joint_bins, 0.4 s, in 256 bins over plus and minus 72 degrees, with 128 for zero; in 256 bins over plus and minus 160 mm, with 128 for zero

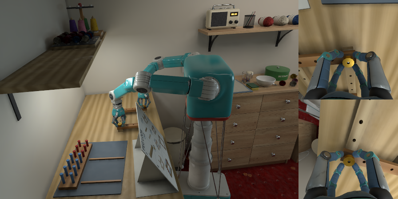R joints 70 46 -75 105 -101 82 -92, 426 -160 53, -2 1 -100, 96 -27 -2, 34, tips 0 -24 123, 23 0 123, 0 23 123, -23 0 123. L joints 100 20 -121 59 -51 57 94, 557 97 52, 0 0 -100, 63 78 0, 34, tips 0 24 123, 24 0 123, 0 -24 124, -24 0 123. Torso joints 439. Base. Camera 212 1232 792, 11 -89 -44, -99 -10 -5

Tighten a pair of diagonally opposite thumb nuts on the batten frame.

131 129 124 128 131 124 49 69 128 128 128 128 128 128 128 128 128 128 128 128 133 125 117 128 142 123 202 68 128 128 128 128 128 128 128 128 128 128 128 128 128 128 128 128
